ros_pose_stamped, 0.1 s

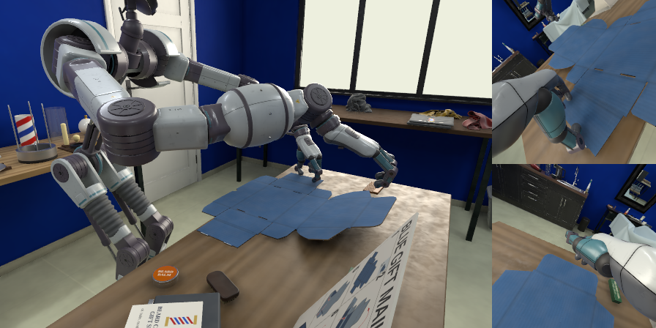R 926 -186 141, 14 14 -98, 94 -32 9, 0, tips 83 118 98, 34 101 129, 7 105 138. L 759 139 6, 5 -4 -100, -70 71 -7, 41, tips 22 -14 134, 23 -96 140, 9 -55 93. Base. Camera 853 -1024 461, -27 90 -33, 96 29 1
right_pose: {position: {x: 0.9260, y: -0.1855, z: 0.1412}, orientation: {x: -0.807, y: -0.583, z: -0.099, w: 0.013}}
right_gripper: {position: 0.0000}
right_thumb: {thumb_x: 0.0831, thumb_y: 0.1177, thumb_z: 0.0982}
right_index: {index_x: 0.0335, index_y: 0.1010, index_z: 0.1293}
right_middle: {middle_x: 0.0068, middle_y: 0.1051, middle_z: 0.1375}
left_pose: {position: {x: 0.7593, y: 0.1388, z: 0.0065}, orientation: {x: -0.377, y: 0.925, z: -0.029, w: 0.015}}
left_gripper: {position: 0.0413}
left_thumb: {thumb_x: 0.0223, thumb_y: -0.0138, thumb_z: 0.1344}
left_index: {index_x: 0.0232, index_y: -0.0963, index_z: 0.1402}
left_middle: {middle_x: 0.0086, middle_y: -0.0546, middle_z: 0.0930}
base: {forward: 0.0000, left: 0.0000, turn_left: 0.000}

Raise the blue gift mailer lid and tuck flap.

right_pose: {position: {x: 0.9772, y: -0.2029, z: 0.0904}, orientation: {x: -0.806, y: -0.580, z: -0.118, w: -0.014}}
right_thumb: {thumb_x: 0.0829, thumb_y: 0.1183, thumb_z: 0.0980}
right_middle: {middle_x: 0.0068, middle_y: 0.1046, middle_z: 0.1373}
left_pose: {position: {x: 0.7593, y: 0.1405, z: -0.0174}, orientation: {x: -0.378, y: 0.926, z: -0.013, w: 0.007}}
left_gripper: {position: 0.0551}
left_thumb: {thumb_x: 0.0224, thumb_y: -0.0090, thumb_z: 0.1361}
left_index: {index_x: 0.0204, index_y: -0.1134, index_z: 0.1443}
left_middle: {middle_x: 0.0087, middle_y: -0.0546, middle_z: 0.0931}
base: {forward: 0.0001, left: -0.0001, turn_left: 0.000}
